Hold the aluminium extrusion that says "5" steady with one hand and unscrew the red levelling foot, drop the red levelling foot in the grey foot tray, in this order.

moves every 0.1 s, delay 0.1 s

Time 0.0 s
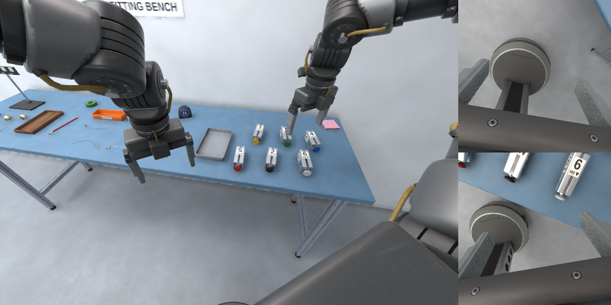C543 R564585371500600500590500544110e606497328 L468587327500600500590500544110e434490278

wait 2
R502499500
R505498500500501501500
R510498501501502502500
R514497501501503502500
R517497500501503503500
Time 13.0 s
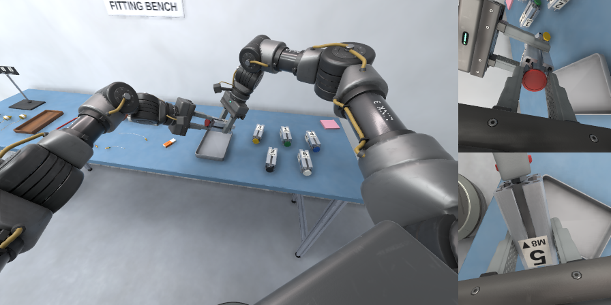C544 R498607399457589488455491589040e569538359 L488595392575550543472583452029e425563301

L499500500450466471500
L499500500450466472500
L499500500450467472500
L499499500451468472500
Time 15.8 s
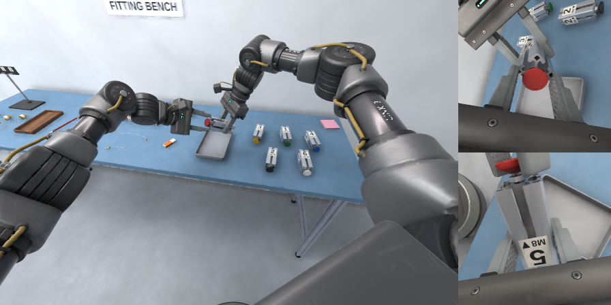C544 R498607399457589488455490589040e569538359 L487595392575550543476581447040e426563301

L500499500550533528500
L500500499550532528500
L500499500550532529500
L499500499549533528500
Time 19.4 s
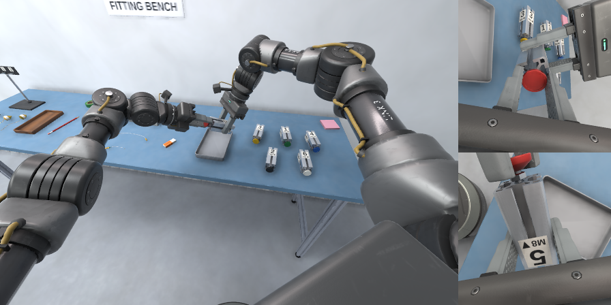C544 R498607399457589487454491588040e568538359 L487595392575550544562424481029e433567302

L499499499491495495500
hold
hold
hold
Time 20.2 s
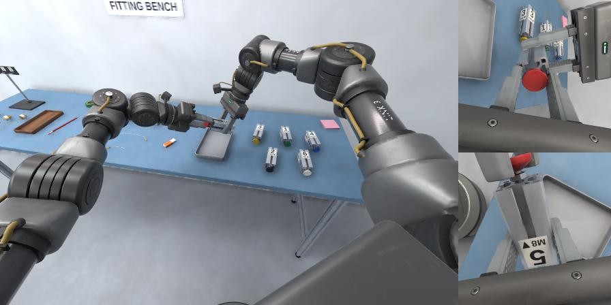C544 R498607399457589488455491589040e569538359 L487595392575550543566438457040e433565302

L501500499549532528500
L500499500550533529500
L500500500550533529500
L501499500550533529500
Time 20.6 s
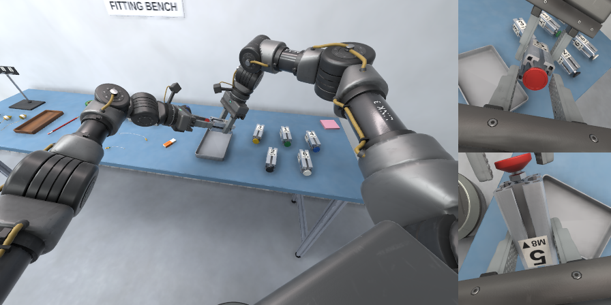C544 R498607399457589488455490589040e569538359 L487595392575550544546509411040e430565301

L500500500550533528500
L500499500549533528500
L500500500549533528500
L500499500549532528500
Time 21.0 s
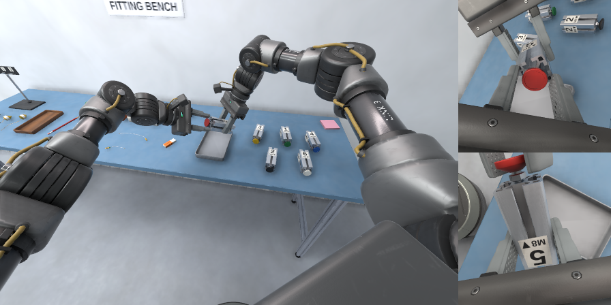C544 R498607399457589488455490589040e569538359 L487595392575550543491573432040e427563301

L500500499550533528500
L500500499550533528500
L499499499550533528500
L500499500549532528500
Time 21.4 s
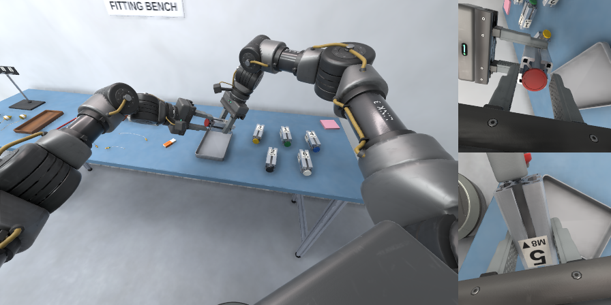C544 R498607399457589488455490589040e569538359 L487595392575550543443582505040e422561300

L500499500549532528500
L500499500550533529500
L499500499550533528500
L500500499550533528500
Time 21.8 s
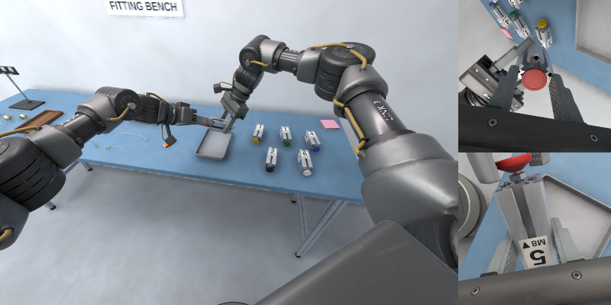C544 R498607399457589488455490589040e569538359 L487595392575550543438529573040e418556299

L500500500549532528500
L500499500548531527500
L500499500543529524500
L500499499533523519483
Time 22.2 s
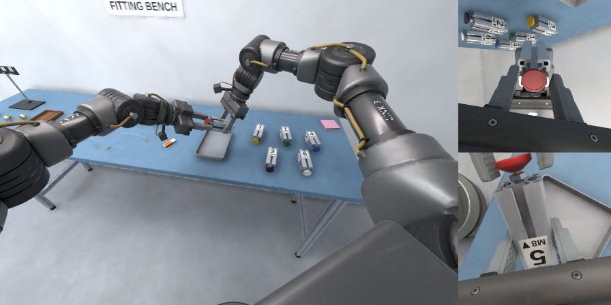C544 R498607399457589488455490589040e569538359 L487595392575550544478457588040e417551299

L500500499509506505500
L500499499484489490500
L499500500464476479500
L499499500455470474500
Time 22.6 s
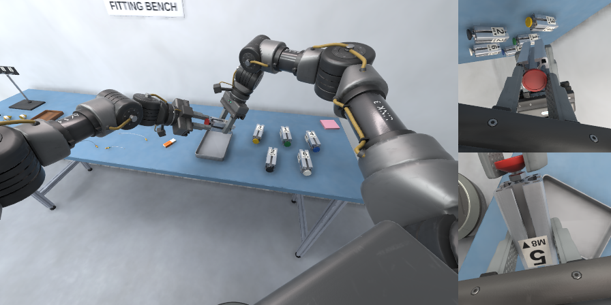C544 R498607399457589488455490589040e569538359 L487595392575550543470467590029e417552299

L500500500450467472500
L500500500450466472493
L500500500451467472504
L499500500451467472500
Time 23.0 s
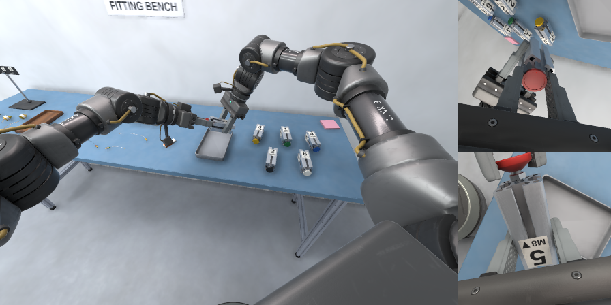C544 R498607399457589488455490589040e569538359 L487595392575550543435543563029e419557299

L499500500451467472500e511514501
L499499500450467472500
L500500500450466472500
L500500500451467472500
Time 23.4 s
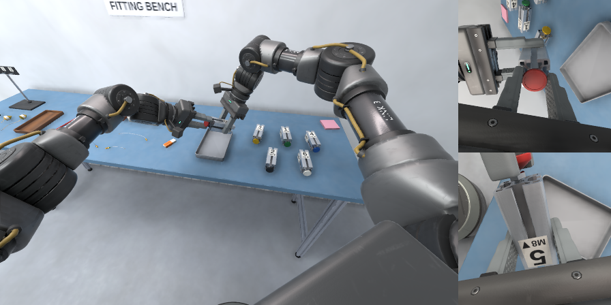C544 R498607399457589488455491589040e569538359 L487595392575550543450586489029e423562300

L500500499451467472500
L499499500451467472500
L499499499451467472500
L499499499451467472500
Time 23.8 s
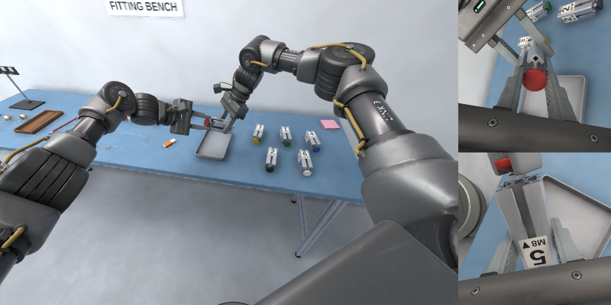C544 R498607399457589488455491589040e569538359 L487595392575550544502564423029e427564301

L499499499451467472500
L499499499451468471500
L498499499451468471500
L498499499451468472500
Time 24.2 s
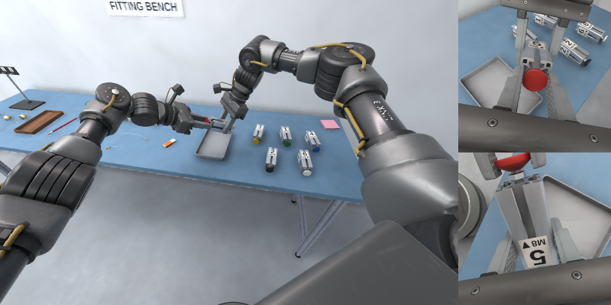C544 R498607399457589488455491589040e568538359 L487595392575550544553494415029e430566301

L498498499451467472500
L499499499451468472500
L499499499457472475500
L498499499465477480500
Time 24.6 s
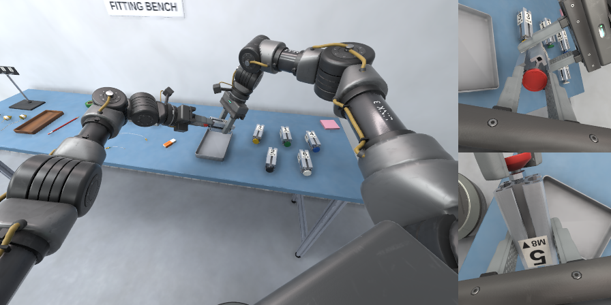C544 R498607399457589487455491589040e569538359 L487595392575550543565431468029e433566302

L498499499479486488500
L498499499491494495500
hold
hold
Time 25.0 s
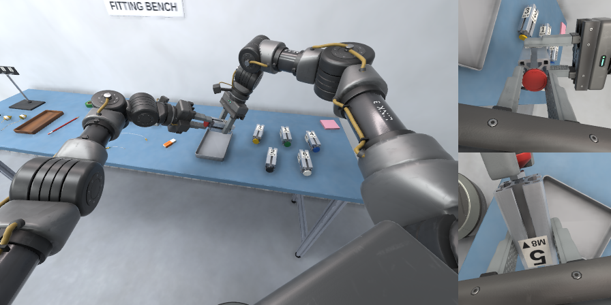C544 R498607399457589487454491589040e568538359 L487595392575550543559420491029e433567302

L499498500513509508511
L499499500527518515500
L500499500539526522500
L501500500545530526500
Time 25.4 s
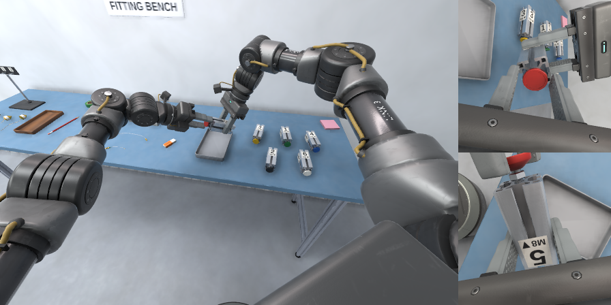C544 R498607399457589488455490589040e569538359 L487595392575550543566438457040e432566302

L501499500550532528500
L500500500550533528500
L500500500550533528500
L500499500550533529500
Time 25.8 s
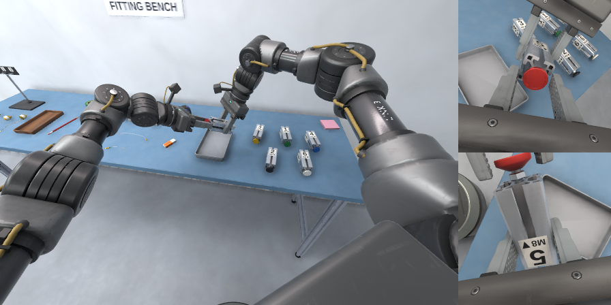C544 R498607399457589488455490589040e569538359 L487595392575550543545509411040e431564302

L501500500550532529500
L500499500550532528500
L500499499549533528500
L499499499549533528500
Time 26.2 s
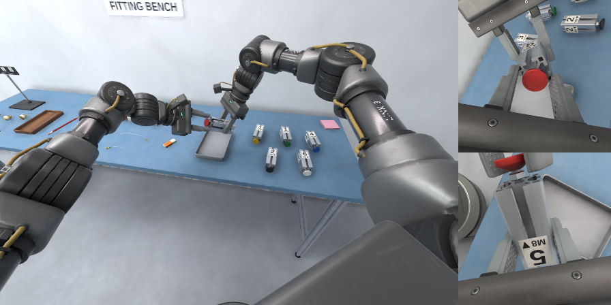C544 R498607399457589488455490589040e569538359 L487595392575550544491573433040e426564301

L500499500549533528500
L500500500549532528500
L500499500550533528500
L500500499550533528500
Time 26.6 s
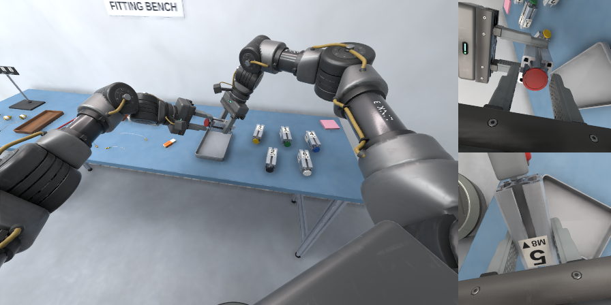C544 R498607399457589488455490589040e569538359 L487595392575550543443582504040e422561300

L499500500550533528500
L500500499550532528500
L500499500550532528500
L500499499549533528500
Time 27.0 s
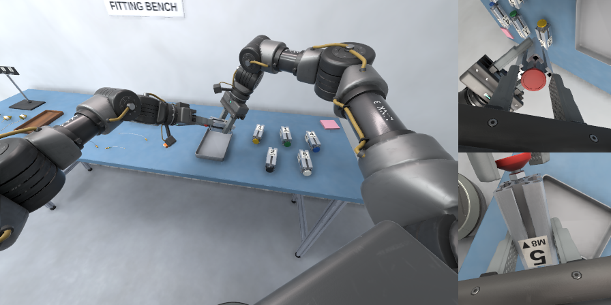C544 R498607399457589488455490589040e569538359 L487595392575550544438529573040e418557299

L500499500549533528500
L499500500548532527500
L500500499543528524500
L499499499534522519483
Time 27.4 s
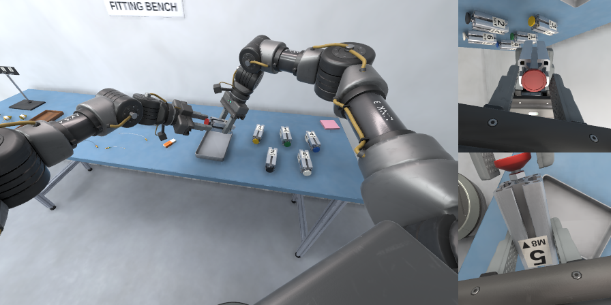C544 R498607399457589488455490589040e569538359 L487595392575550543478457588040e417551299

L500499499509506505500
L500499500484489491500
L501500500464476479500
L500500500455469474500
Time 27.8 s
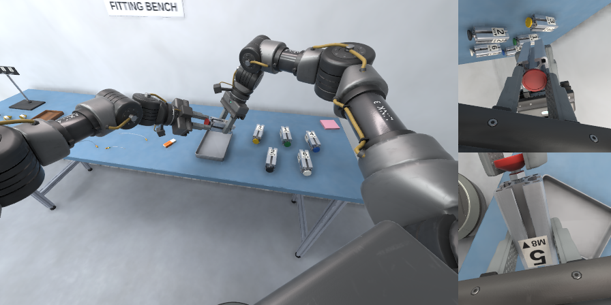C544 R498607399457589488455490589040e569538359 L487595392575550543470468590029e417552299

L500500500451467472500
L500499500450467471493e507516502
L500500500450466471504
L500500500451467472500
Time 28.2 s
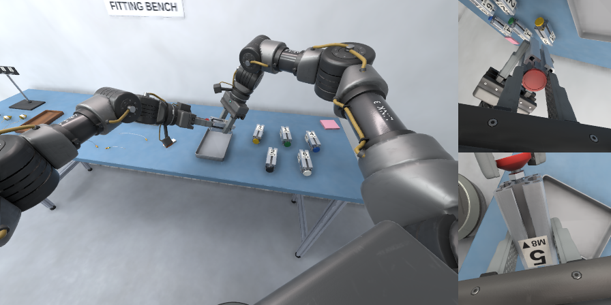C544 R498607399457589488455490589040e569538359 L487595392575550543435543563028e419558299

L500500500451467472500
L500500500450467472500
L500500500450466472500
L500500500451467472500
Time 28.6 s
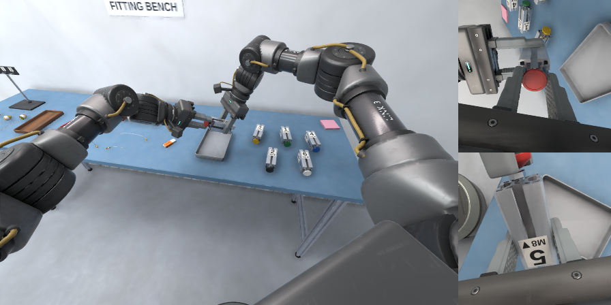C544 R498607399457589488455491589040e569538359 L487595392575550543450586489029e422562300

L500500500451467472500
L499500500450467472500
L499499500450467472500
L499500500450467472500
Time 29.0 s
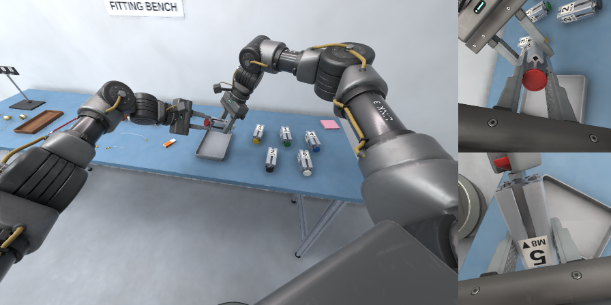C544 R498607399457589488455491589040e569538359 L487595392575550543501564423029e427564301

L499500499450467472500
L499500499451467472500
L499499499450466472500
L499499499450467472500
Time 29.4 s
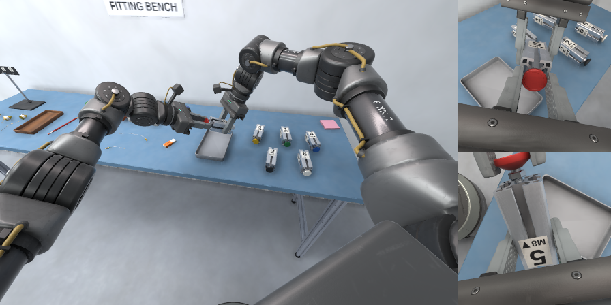C544 R498607399457589488455491589040e568538359 L487595392575550544548504412029e429565301

L499499499451467471500
L499499499452468472500
L498499499457472475500
L498499499464477479500
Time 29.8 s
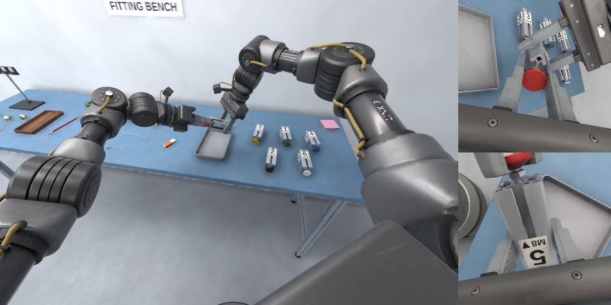C544 R498607399457589487455490589040e569538359 L487595392575550543565431468029e432566302

L499499499479486488500
L499499499492494495500
hold
L499499499500500500500
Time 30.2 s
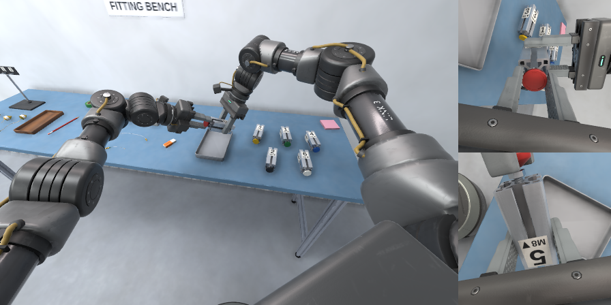C544 R498607399457589488454490588040e568538359 L486595392575550544559420491029e432568301

hold
hold
L500499500513509508511
L500499500527518516500
L500499500540526523500
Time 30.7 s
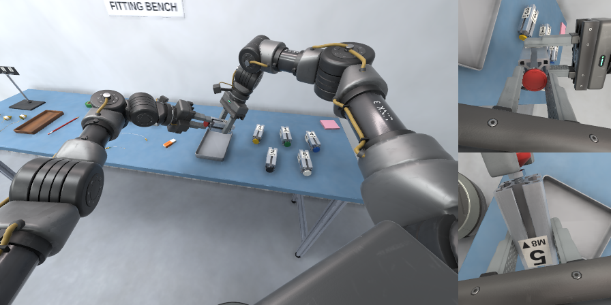C544 R498607399457589488455490589040e569538359 L487595392575550543562425479030e432566302

L501500500546530526500
L501500500549533528500
L500500500550533529500
L500499500549533528500
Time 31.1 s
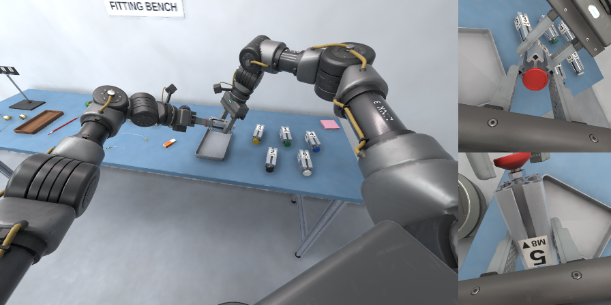C544 R498607399457589488455490589040e569538359 L487595392575550544559480422040e431565301

L500500499549533528500
L500499500550533528500
L500500499550533529500
L500499500549532528500
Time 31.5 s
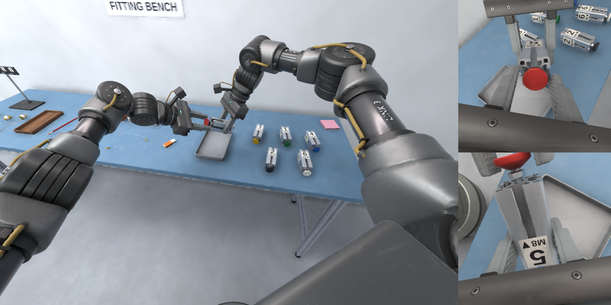C544 R498607399457589488455490589040e569538359 L487595392575550543512554417040e427564301

L500499500549532528500
L500500500549533528500
L499500500550533528500
L500499499550533528500
